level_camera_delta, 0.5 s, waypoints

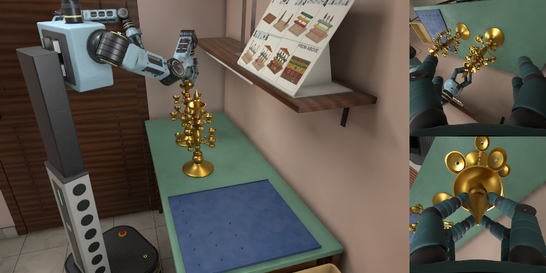R -84 423 1476, 0 100 0, 54 0 84, 23, tips 19 -19 131, 19 20 131, -19 6 127, -19 -6 127. L -350 296 1598, 41 81 -43, -7 50 86, 112, tips 19 66 131, 19 -66 131, -19 -66 131, -19 66 131. Base. Camera 782, 0 45 89, 100 1 0

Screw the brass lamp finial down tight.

R490500492500576501485t500514496i500479492m500494497r500506497 L500500500500500500500 B500500500
